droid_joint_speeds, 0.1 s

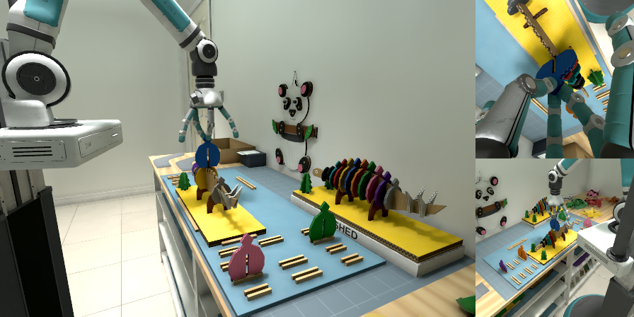R joints -24 9 125 0 46 -83, 440 170 257, 0 0 -100, -29 96 0, 2, tips 0 -9 146, 89 -29 145, 6 7 147, -6 7 147, -89 -29 145. Torso joints 750. Base. Camera 435 -670 371, 12 97 -22, 99 -13 -1

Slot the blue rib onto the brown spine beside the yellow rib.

[0.04, -0.04, 0.07, 0.02, -0.10, -0.12, 0.94, 0.000, 0.000, 0.000, 0.000, 0.000, 0.000, 0.000, 0.000, 0.000, 0.000, 0.000, 0.000, 0.000, 0.000, 0.000, 0.000, 0.000, 0.000, 0.00]
